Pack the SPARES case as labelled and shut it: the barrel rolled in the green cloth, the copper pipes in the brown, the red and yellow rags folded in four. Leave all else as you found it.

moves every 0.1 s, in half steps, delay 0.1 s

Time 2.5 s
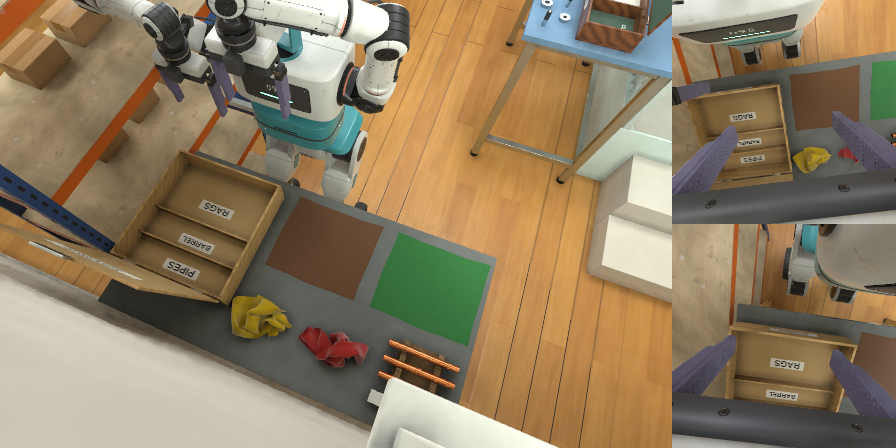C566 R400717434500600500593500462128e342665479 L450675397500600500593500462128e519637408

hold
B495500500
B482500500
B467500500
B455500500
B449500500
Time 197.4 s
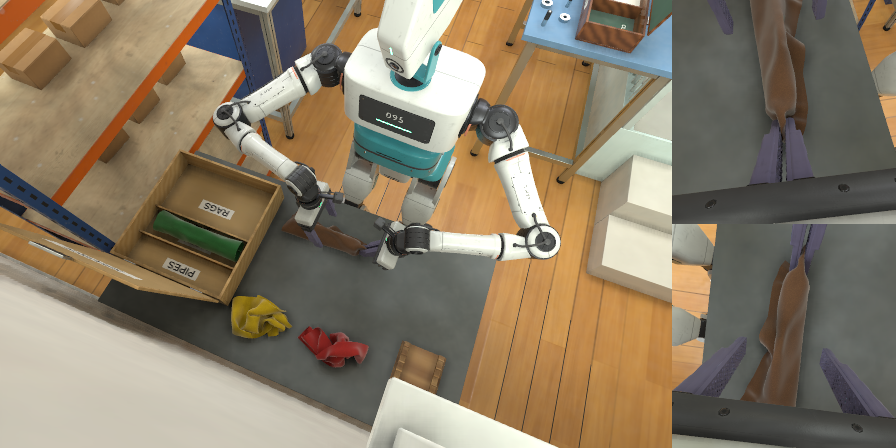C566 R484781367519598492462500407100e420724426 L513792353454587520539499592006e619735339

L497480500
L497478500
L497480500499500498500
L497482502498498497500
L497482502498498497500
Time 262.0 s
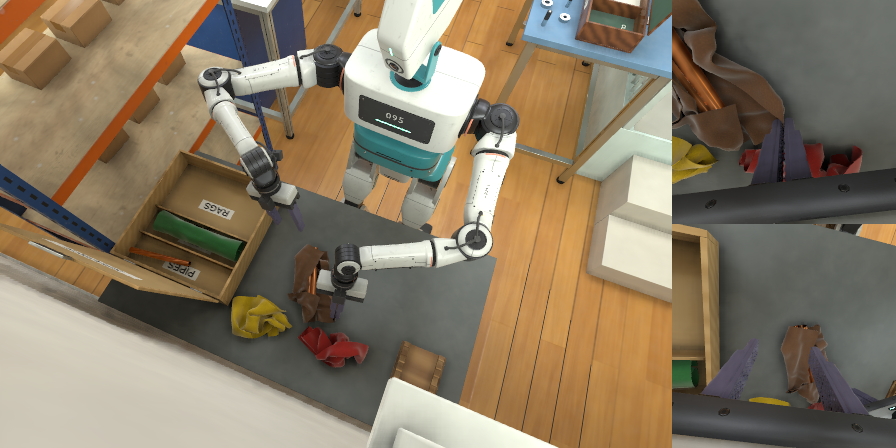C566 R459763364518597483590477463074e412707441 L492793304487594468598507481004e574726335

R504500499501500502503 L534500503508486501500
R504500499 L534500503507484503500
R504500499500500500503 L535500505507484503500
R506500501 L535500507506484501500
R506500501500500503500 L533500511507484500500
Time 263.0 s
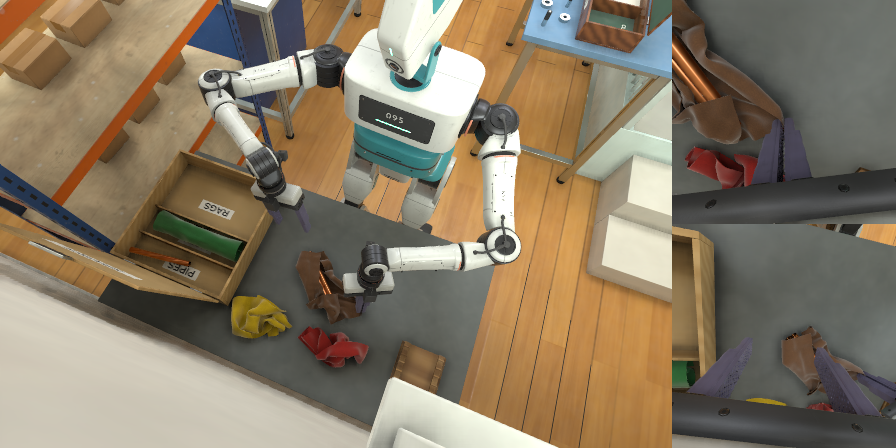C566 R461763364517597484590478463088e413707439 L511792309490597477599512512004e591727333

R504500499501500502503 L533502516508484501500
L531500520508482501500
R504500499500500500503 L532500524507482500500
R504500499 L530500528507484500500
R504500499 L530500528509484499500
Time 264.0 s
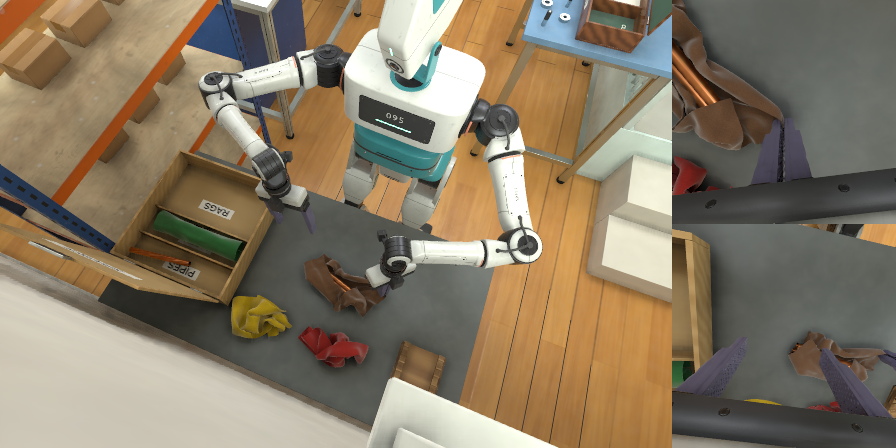C566 R464763363515598485591480462102e414706437 L527793322495599489589509544004e605731334

R504500499498500501503 L522500531508488497500
R504500499 L523500533508488497500
R504500499501500502500 L524500530506490498500
R504500499 L522500531506490498500
R504500499500500500505 L522500531508488497500
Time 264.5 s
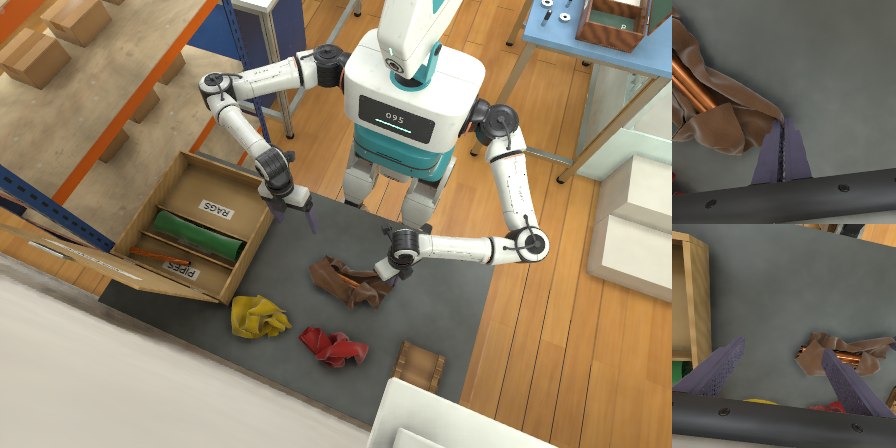C566 R465763363513598485591482462105e414706435 L534793330498600494584505554004e610731335

R504500499500500500500 L520500532508488497500
R503500500 L519500531508490497500
R503500500 L513502518
hold
L500500500
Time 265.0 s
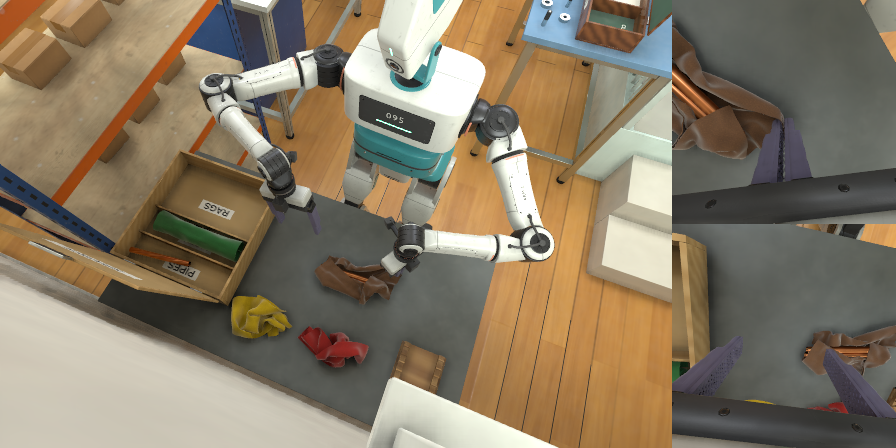C566 R466763363513598485591482462110e414706435 L538793337500600500579500561004e613732336

hold
R503502498501500502485
R523518491499500506500 L500500500501512502500
R543538482498500511470 L500500500501522502500
R553546477499500513500 L500498500500528500500
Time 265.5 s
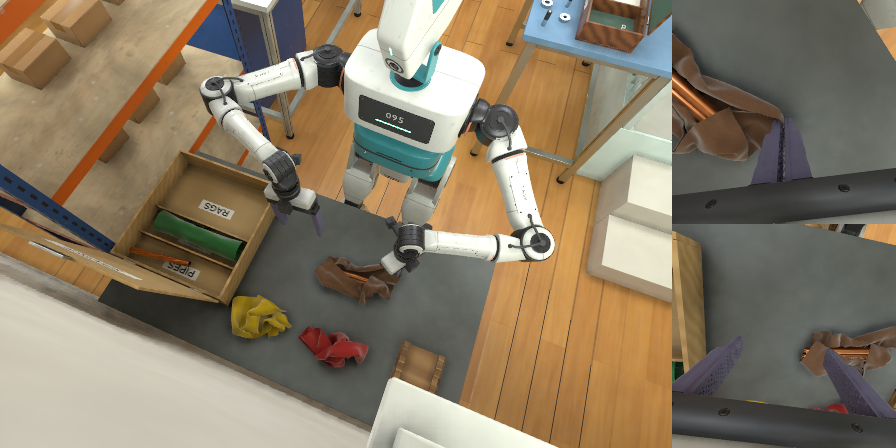C566 R469766362510598485591485462108e415706432 L538793337500600500583500556004e613732336

R553546477499500513468e534506437 L500498500500528500500
R553546477498500514500e540504435 L500498500500528500500
R554544476498500514485 L500500500500528500500
R554544479499500513500 L500500500500528500500
R549542480498500511500 L500500500500526500500
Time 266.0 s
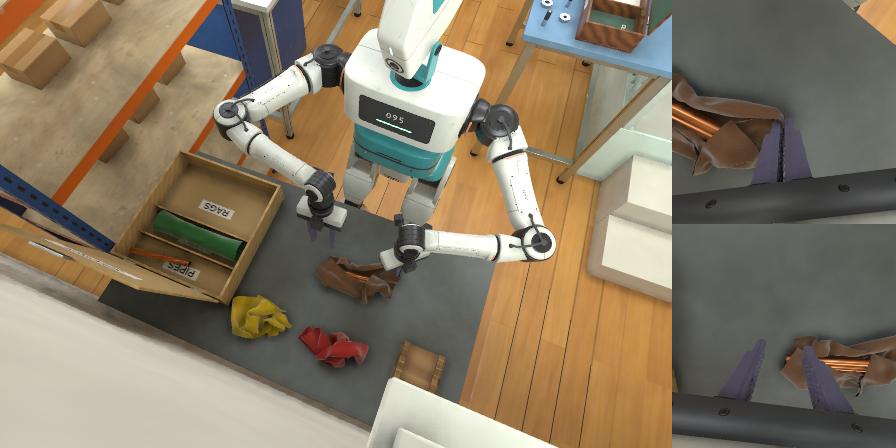C566 R484779355497599485593497462050e425708414 L538792337500600500595500532004e613731336

R531526488497500507500 L501498502500516500500
R509508496 L501498502500506500500
L500500500
hold
hold
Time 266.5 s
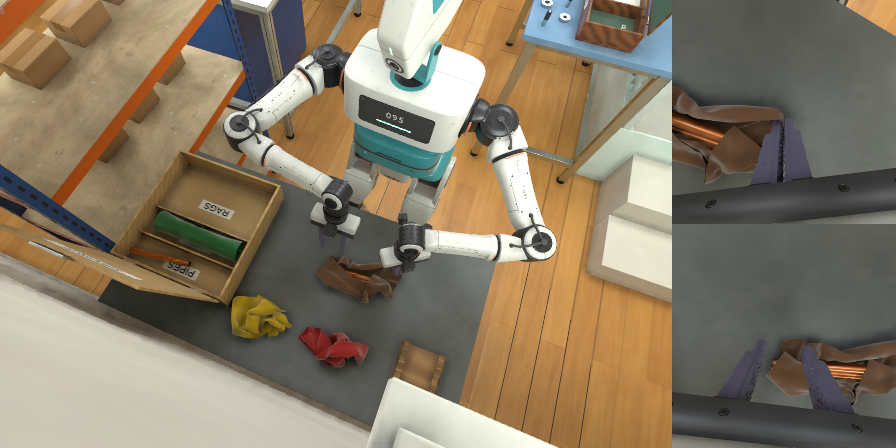C566 R489784353493598484593500462050e432710406 L538792337500600500597500522004e614730336

hold
R502514499
R504528495
R505534494
R504532495
R505532497
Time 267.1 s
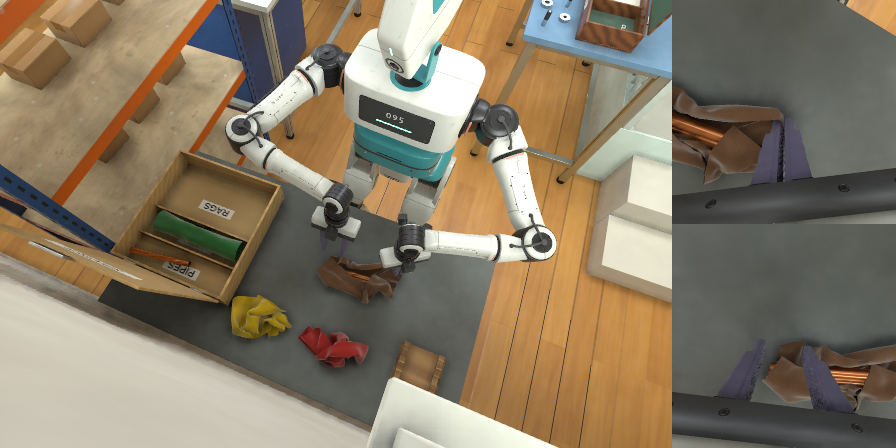C566 R490789352493598484593500462050e433713405 L538792337500600500597500522004e614731336

R505530497500500500492
R505518497
R503506498499500498484
R503500498
R503500498500500500490
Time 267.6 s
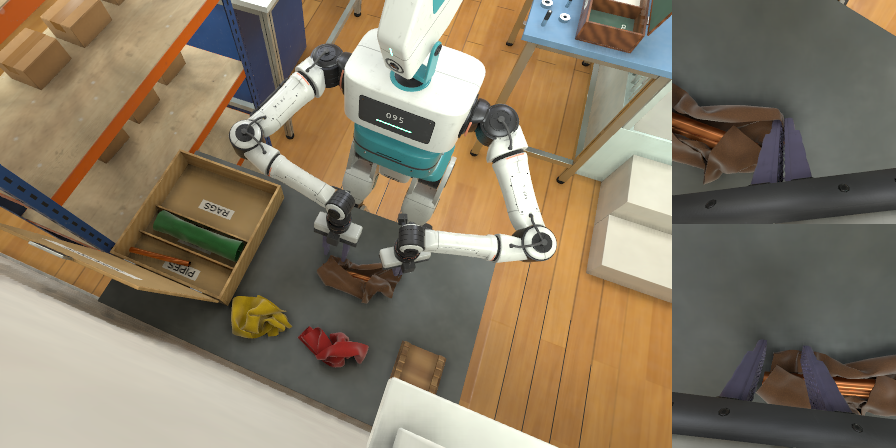C566 R491795351493598484593500462036e434716405 L538792337500600500597500522004e614731336

R504500499
R503500500500500500490
R504500499500500500490
R503500498500500500492
R503500498502500499492
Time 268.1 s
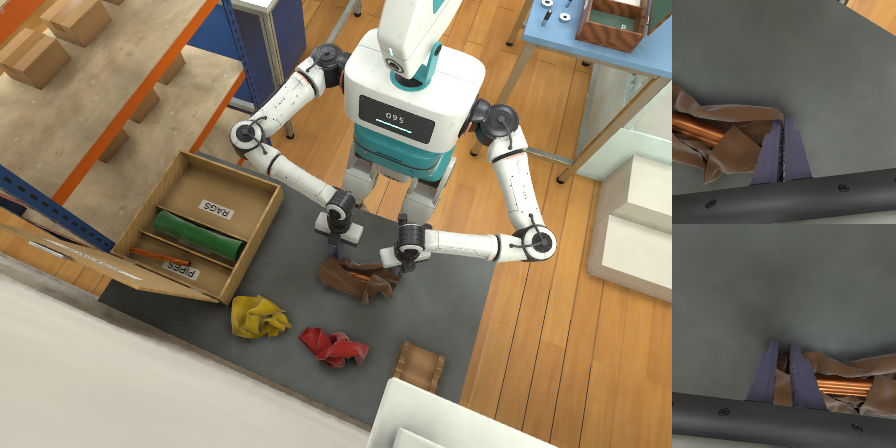C566 R492794351493598484593500462016e435716404 L538792337500600500597500522004e613731336

R503500498500500500495
hold
R500500500500500500500
hold
hold
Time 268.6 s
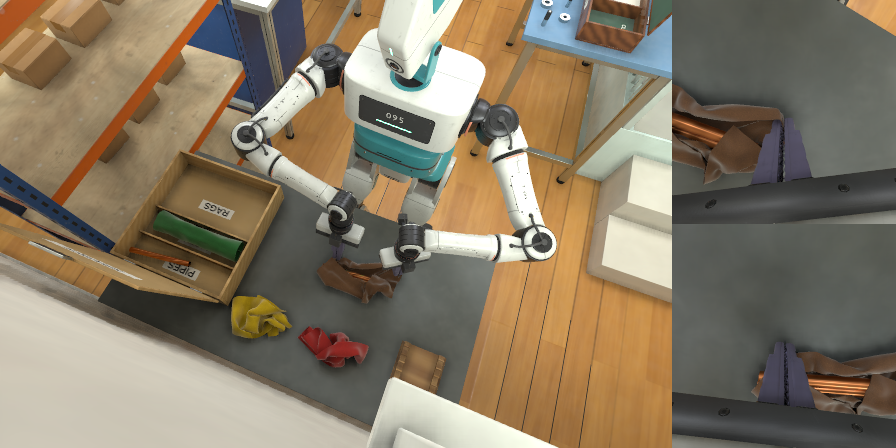C566 R492795351493599484593500462002e436716403 L538792337500600500597500522004e614731336

hold
R496494505 L501496502498502501500
R494490512 L502494503497504502500
R490488514 L503494505496504501500
R490488514 L505494504497504500500
R487490516 L504494502497504500500
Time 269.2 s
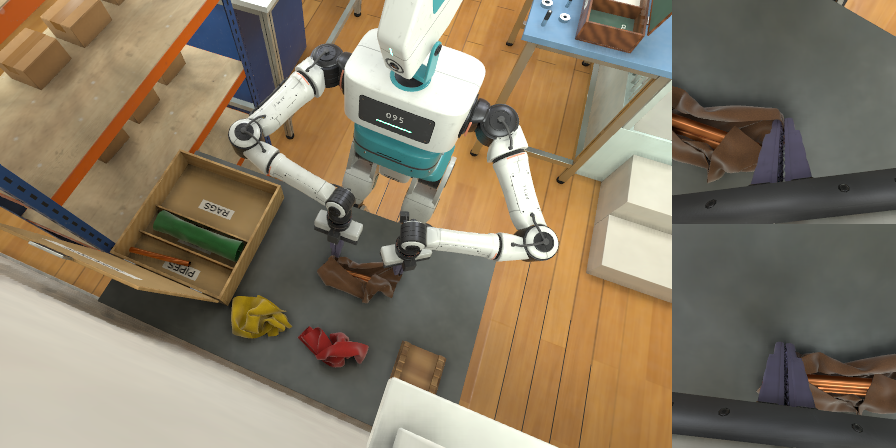C566 R491793353494598484593500462002e434715405 L539791338499600498598502520004e614730336

R482492520 L502494503496504501500
R481492521 L503494505496504501500
R482492523 L503494505497504502500
R482492523 L502494503498504501500
R482492523 L502494503497504500500
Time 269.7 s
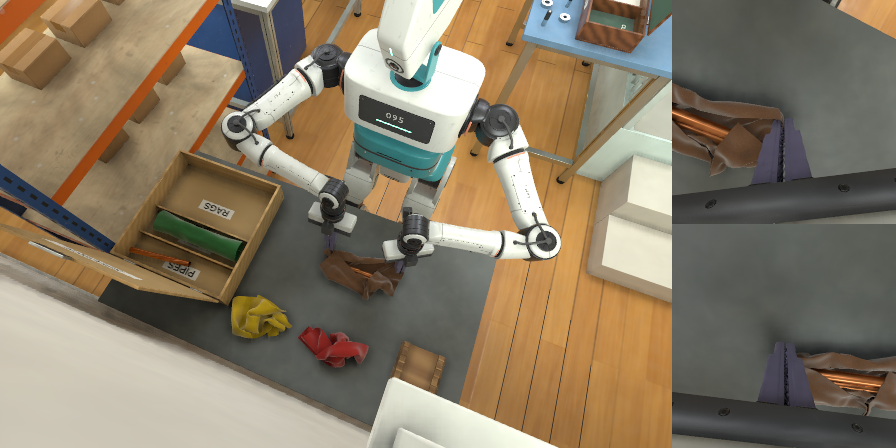C566 R487790358494598484593500462002e429714410 L540790338497600494599503517004e616729336

R482492523 L502494503496504501500
R482492520 L503494505497504502500
R489496513
hold
hold
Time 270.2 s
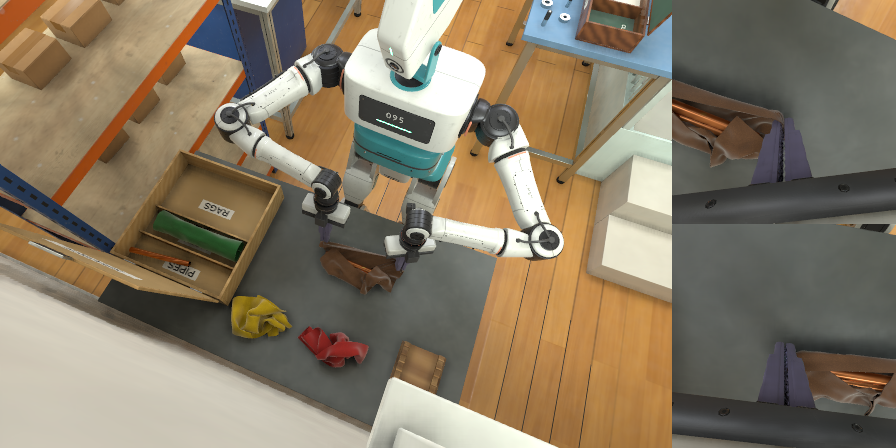C566 R483788363494598484593499463002e425713415 L540788340496600492599505513004e617729336

R496500501
R496498501 L503498498500496497500
R496490498503502500500 L502490496499484498500
R495484496507502500500 L502484496500476500500
R495482493 L500482497501472502500
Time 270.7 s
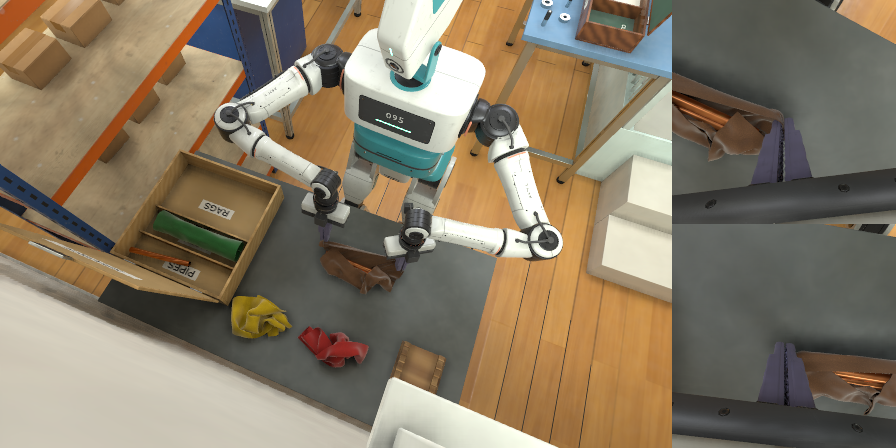C566 R483787363495599485593499462002e425712415 L540787339497600491598505521004e616728336

R495480493506500501500 L499482496501470502500
R497480495507500500500 L499482496501472502500
R497482495506502498500 L499482496501472502500
R498482497504502499500 L499482496500472500500
R498480494504500499500 L497480495500472500500
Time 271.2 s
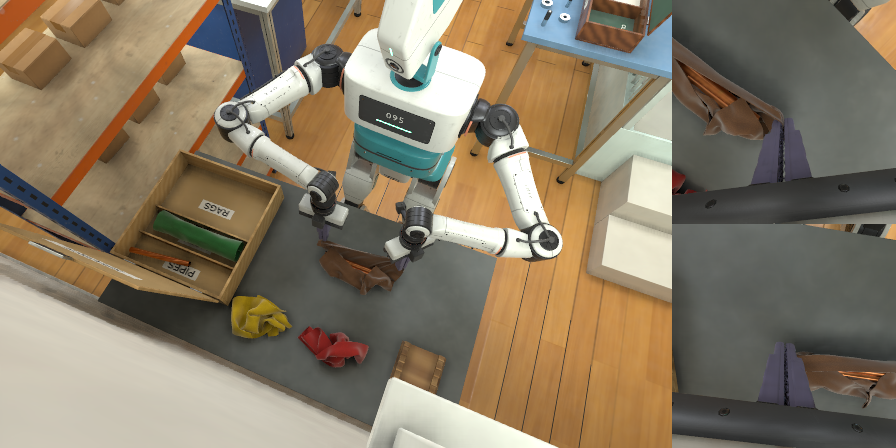C566 R482782362496600491592500462002e426710414 L540782338497600492588506546004e615727335

R497478490503500500500 L494478492501474502500
R494478487 L496478488501476502500
R494478487 L495478486501478502500e495476493
R495476486 L494478487501478502500e497468492
R495476486 L495476486500478503500
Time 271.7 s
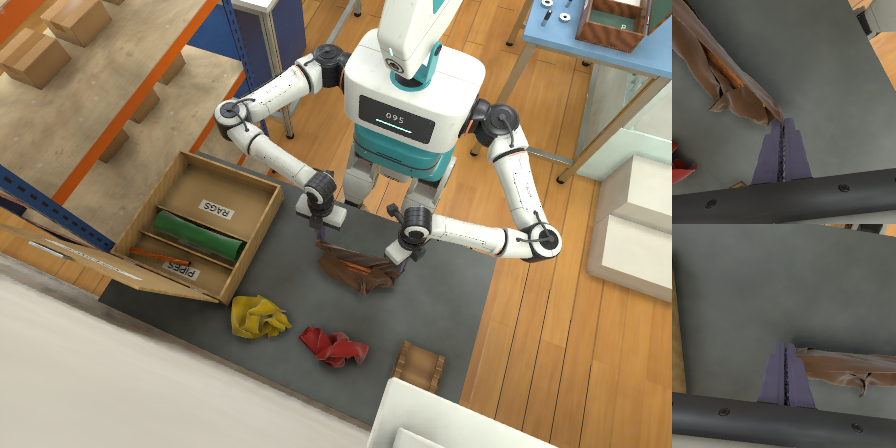C566 R481776359496600492592501462002e426707413 L538776335498600492575507566004e613724334

R496478488 L495476486500478503500
R495478486 L494478487501478502500
R494478485 L494478487501480502500e497474495
R494478485 L494476485500482500500e498466494
R493476483 L494476482500484500500e497474495
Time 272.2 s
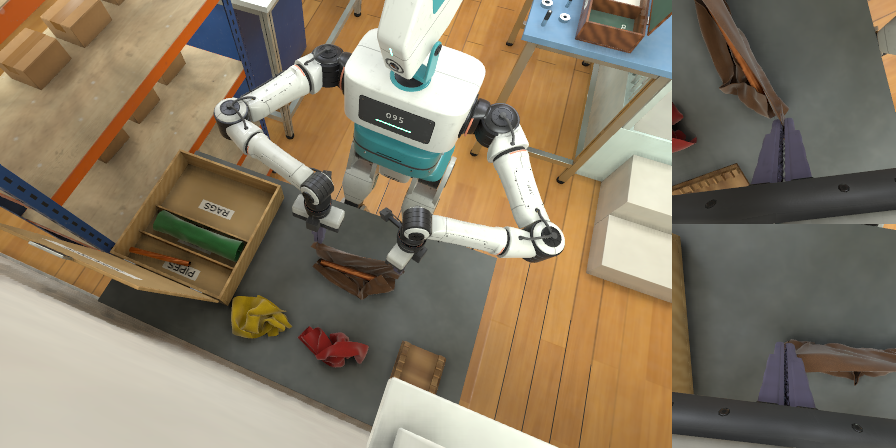C566 R480770355496600493592501462002e427704412 L537770332498600492560508580004e612719333

R492476481 L493478483501484502500e493490497
R493478483 L492478481500484503500e489492498
R493478483 L493478483498486501500e490482497
R494482485 L494480485498488501500e493480497
R497490492 Le502488499
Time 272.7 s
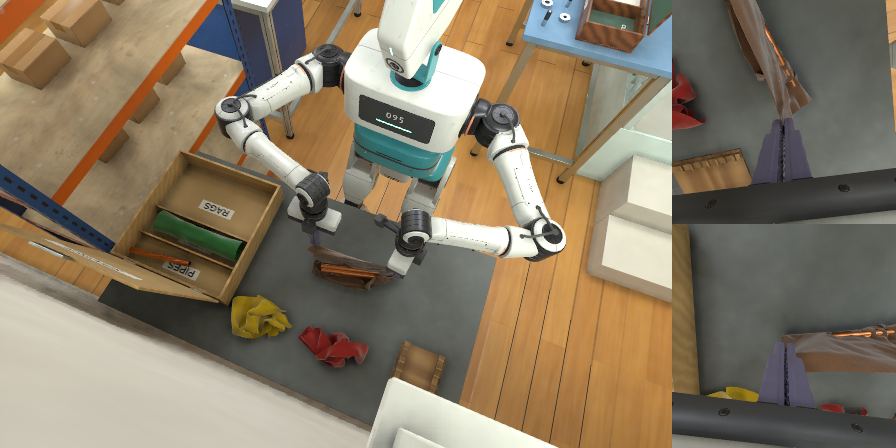C566 R477764350496600493592501462002e429701410 L535764327498600491548509588004e609714332

Re502496499
L500500500500500500500
L500498500
hold
hold
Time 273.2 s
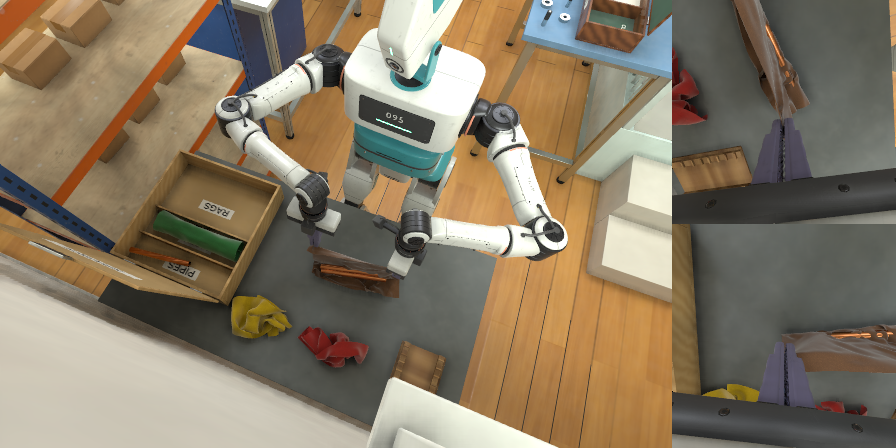C566 R477763350496600492592501462002e429700410 L534763326498600492546509588004e609712331

hold
hold
hold
hold
hold
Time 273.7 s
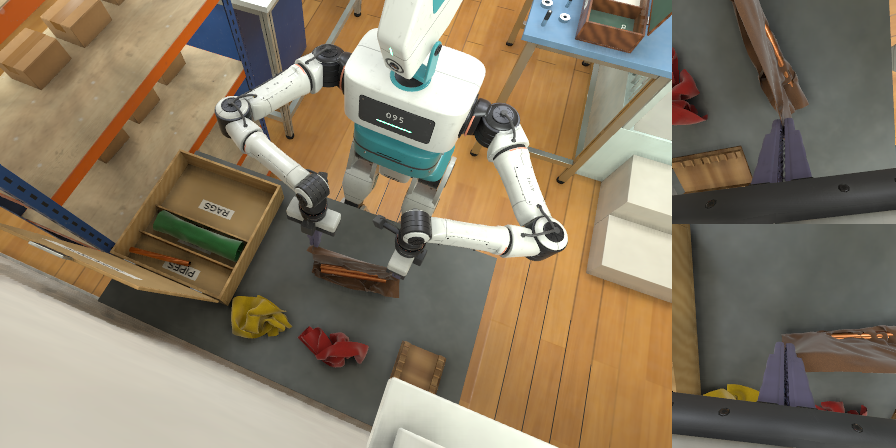C566 R477763350496600492592501462002e429700410 L534763326497600492546509588004e609712331

R499488496 L499490496501490502500
R496478491 L496480491501480502500
R496476488 L493476490501476502500e493480497
R497478490499500498500e505492497 L494476492501476502500e496472498
R497476490e503488500 L496476491500478503500e498476497
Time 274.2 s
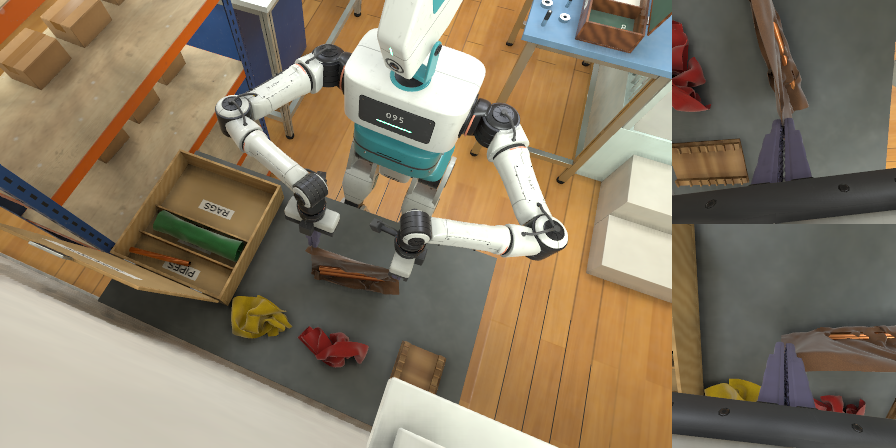C566 R477759348496600493592501462002e430699409 L533759325497600492533508594004e608709331

R496474491 L495476489500478503500
R496476491 L495476489501478502500
R497480490 L496476491502478503500
R498486494 L498486494501486502500
hold
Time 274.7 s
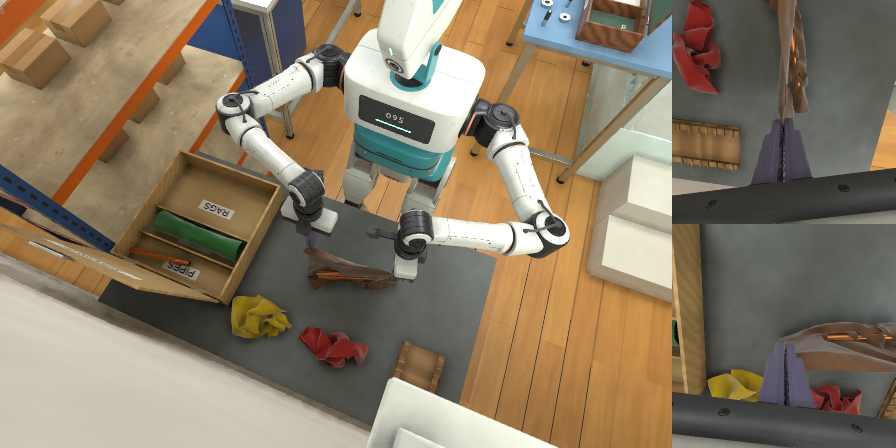C566 R476753345497600492592500462002e431696409 L532753322497600493513508599004e607705331

L500500500
hold
hold
hold
hold
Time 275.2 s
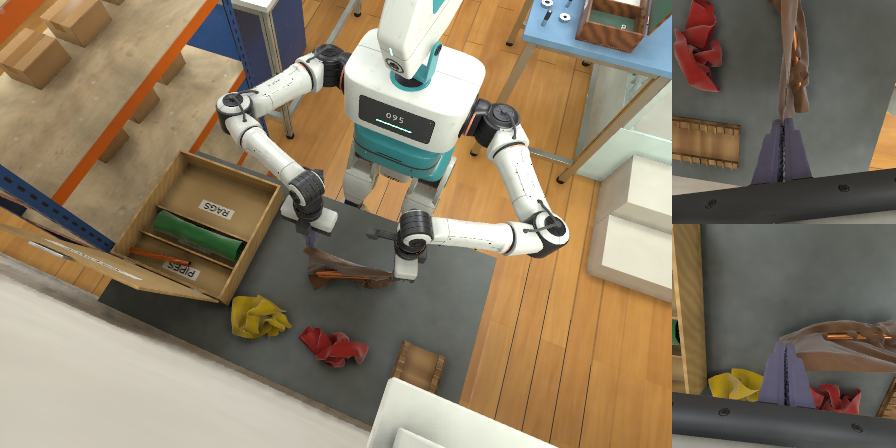C566 R476752345497600492592500462002e431695409 L532753322497600492512508599004e607705331

hold
hold
hold
hold
hold
